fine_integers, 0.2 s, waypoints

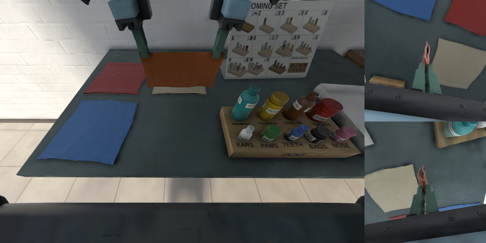R 600 -102 208, -1 10 -99, -100 1 1, 5. L 598 110 210, 0 -10 -100, 100 1 0, 5. Base. Head 0 54. Camera 221 0 385, 58 0 -81, 0 -100 0
59981,-10199,20820,-21625,21845,1264,487,59846,11023,20987,21643,21772,-1092,464,0,0,0,-2,9505

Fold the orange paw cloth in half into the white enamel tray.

61271,-10485,20822,-21707,21795,1052,462,61139,10920,20987,21614,21780,-998,418,-10,-17,0,-9,9502
